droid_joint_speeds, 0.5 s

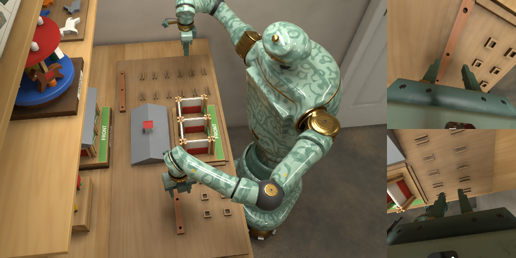R joints 131 93 -89 130 -134 152 -5, 311 -405 207, 1 0 -100, -30 -95 0, 30. L joints 98 29 -81 80 126 -120 -7, 580 170 93, 0 1 -100, -99 13 0, 50. Torso joints 261. Base. Camera 753 693 1193, -24 -55 -80, -92 40 0

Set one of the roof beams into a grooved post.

[0.00, 0.00, 0.00, 0.00, 0.00, 0.00, 0.00, 0.73, -0.12, -0.06, 0.06, -0.11, -0.13, 0.03, -0.33, 0.54, 0.000, 0.000, 0.000, 0.000]
